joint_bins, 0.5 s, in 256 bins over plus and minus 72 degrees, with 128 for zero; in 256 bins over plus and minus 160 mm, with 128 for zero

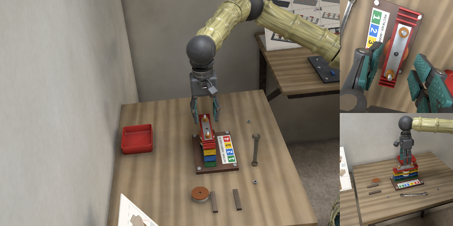R joints 122 37 75 94 -64 -93 -23, 750 -135 168, 0 1 -100, 98 -22 0, 52. Torso joints 431. Camera 1057 947 951, -14 -82 -56, -96 24 -11

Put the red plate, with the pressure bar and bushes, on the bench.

126 129 126 131 126 132 129 119 129
